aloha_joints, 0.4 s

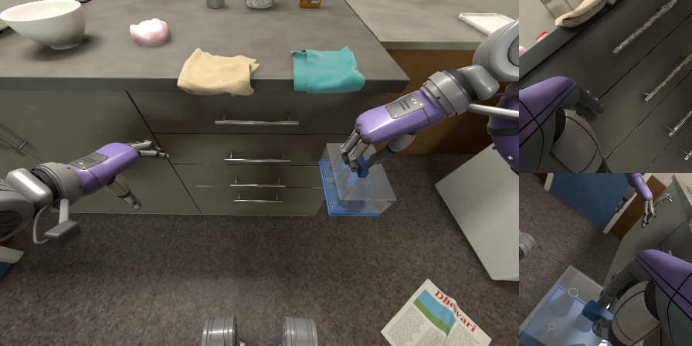R joints 77 55 -22 116 101 -94 -42, 439 -199 811, 0 0 -100, 0 100 0, 8, tips 16 37 123, 22 60 124, 6 60 124, -10 43 56. L joints 16 55 16 144 47 -58 19, 438 236 758, 27 -11 -96, -89 34 -29, 96, tips 15 12 123, 21 -106 124, 4 -103 125, -12 -99 122. Torso joints 231. Base. Head 0 54. Camera 210 0 1101, 58 0 -81, 0 -100 0
[0.276, 0.968, 0.281, 2.512, 0.825, -1.009, 0.326, 1.00, 0.015, 0.012, 0.123, 0.021, -0.106, 0.124, 0.004, -0.103, 0.125, -0.012, -0.099, 0.122, 1.339, 0.966, -0.387, 2.019, 1.759, -1.635, -0.740, 0.08, 0.016, 0.037, 0.123, 0.022, 0.060, 0.124, 0.006, 0.060, 0.124, -0.010, 0.043, 0.056, 0.231, 0.000, 0.000, 0.000, -0.001, 0.950]

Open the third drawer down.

[0.315, 0.946, 0.210, 2.511, 0.757, -1.014, 0.349, 1.00, 0.015, 0.011, 0.124, 0.021, -0.104, 0.125, 0.004, -0.104, 0.125, -0.012, -0.105, 0.121, 1.341, 0.966, -0.387, 2.018, 1.760, -1.636, -0.739, 0.00, 0.018, 0.068, 0.107, 0.020, 0.042, 0.116, 0.005, 0.045, 0.116, -0.010, 0.043, 0.056, 0.231, 0.000, 0.000, 0.000, -0.001, 0.949]
